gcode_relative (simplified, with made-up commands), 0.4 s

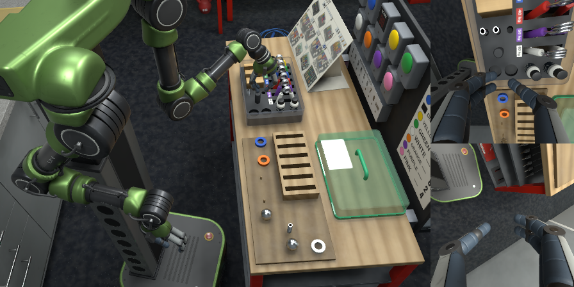R 170 -225 957, 35 -2 -94, 94 -4 35, 40, tips 0 -29 145, 12 28 146, -12 28 146. L 349 458 1016, -6 -1 -100, 99 8 -6, 18, tips 0 18 146, 12 -17 147, -12 -17 147. Base. Camera 468 -673 2077, -18 60 -78, 98 21 -6

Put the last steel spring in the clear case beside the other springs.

T1 G91 G1 X0.0 Y-0.4 Z-0.1 A0.0 B0.0 C0.0 S39.8
T2 G91 G1 X34.6 Y-104.5 Z4.1 A0.2 B-0.3 C-12.5 S18.2
